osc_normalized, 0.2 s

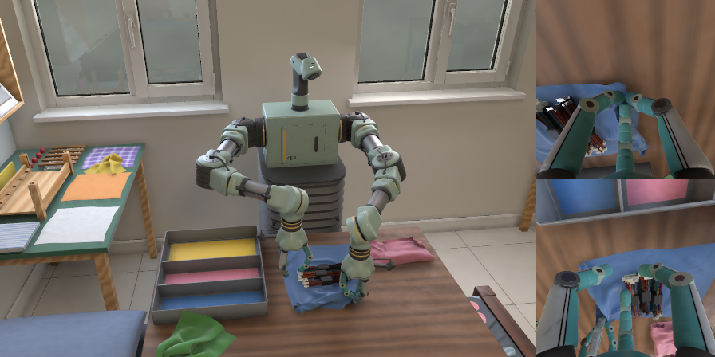R 555 -107 85, 0 0 -100, -80 60 0, 43, tips 0 -30 146, 25 15 146, -26 15 146. L 643 73 36, 0 0 -100, 95 31 0, 3, tips 0 8 148, 9 -5 147, -8 -5 148. Base. Camera 1643 -267 973, -88 8 -47, 10 100 -2

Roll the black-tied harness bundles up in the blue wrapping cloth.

[0.000, 0.000, 0.000, 0.000, 0.000, 0.000, 0.39, 0.000, 0.000, 0.000, 0.000, 0.000, 0.000, 0.000, 0.000, 0.000, -0.024, 0.032, 0.082, 0.000, 0.000, -0.052, 0.96, 0.000, 0.000, 0.000, 0.000, 0.000, 0.000, 0.000, 0.000, 0.000, 0.000, 0.000, 0.000]
